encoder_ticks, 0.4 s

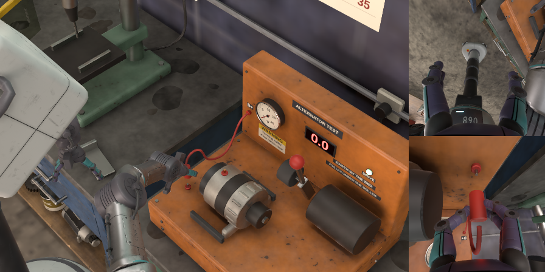R joints 99 -19 -39 60 -124 16 86, 532 -232 78, 57 -26 -78, 42 91 0, 13, tips 0 -12 95, 8 13 96, -8 11 96. L joints 126 4 79 72 127 94 -24, 326 -17 308, 0 0 -100, 0 -100 0, 83, tips 0 50 96, 8 -49 97, -8 -49 97. Torso joints 498. Camera -553 -366 1394, 68 5 -74, 4 -100 -4
3170,1834,1604,2733,642,2232,3030,13,0,-12,95,8,13,96,-8,11,96,3487,2091,2944,2868,3494,3117,1775,83,0,50,96,8,-49,97,-8,-49,97,498

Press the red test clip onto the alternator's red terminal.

3359,1851,1645,2867,646,2286,2916,0,0,18,71,8,-15,79,-8,-16,78,3487,2090,2944,2867,3494,3118,1775,83,0,50,96,8,-49,97,-8,-49,97,498
